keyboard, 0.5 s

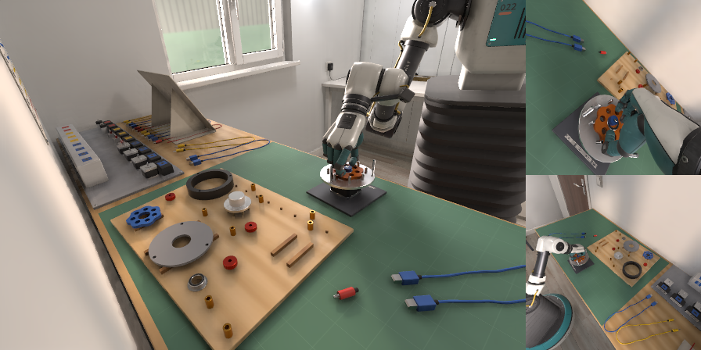R 175 322 573, 0 100 0, -62 0 -79, 24, tips 17 20 106, 16 74 107, 6 43 74, -10 41 64, -21 39 57. Base. Camera 387, -4 48 88, 100 9 0

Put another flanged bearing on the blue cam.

> a6 r36 w4 e2 ring 0 -1 2 little 0 -1 2
